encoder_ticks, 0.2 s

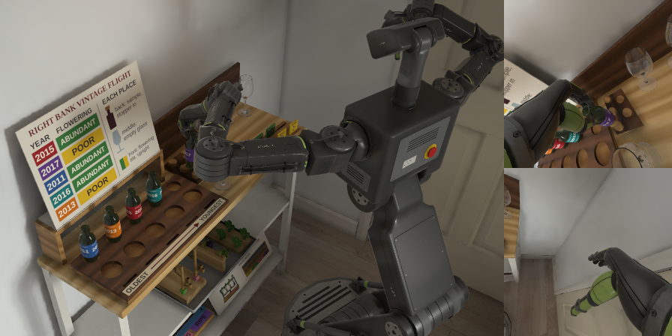R joints 102 78 -60 129 -96 105 -119, 365 -331 331, 0 0 -100, 96 -27 0, 96, tips 15 -12 123, 21 106 124, 4 106 125, -13 107 122, -28 104 102. L joints 104 72 -103 118 53 -79 73, 483 375 179, 3 11 -99, -90 -42 -8, 15, tips 15 -31 124, 24 -59 126, 6 -62 125, -10 -43 56, -22 -42 51. Torso joints 431. Base. Camera -748 1101 1256, 60 -47 -65, -59 -81 4
3205,2939,1365,3520,955,3240,697,96,15,-12,123,21,106,124,4,106,125,-13,107,122,-28,104,102,3231,2872,879,3389,2650,1144,2875,15,15,-31,124,24,-59,126,6,-62,125,-10,-43,56,-22,-42,51,431,0,0,2048

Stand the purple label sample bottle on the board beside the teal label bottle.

3205,2938,1364,3519,954,3240,696,96,15,-12,123,21,106,124,4,106,125,-13,107,122,-28,104,102,3226,2947,886,3386,2633,1169,2811,0,16,-44,120,22,-53,123,6,-55,122,-10,-43,56,-22,-42,51,431,0,0,2048
